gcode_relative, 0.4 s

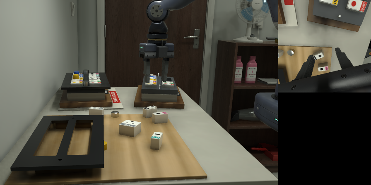R 503 -134 127, 0 0 -100, -94 -34 0, 56. Base. Camera 664 823 308, -11 -97 -23, -99 10 2

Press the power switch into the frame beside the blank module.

G91 G1 X20.4 Y44.8 Z-34.3 A0.2 B0.1 C7.5 S55.7
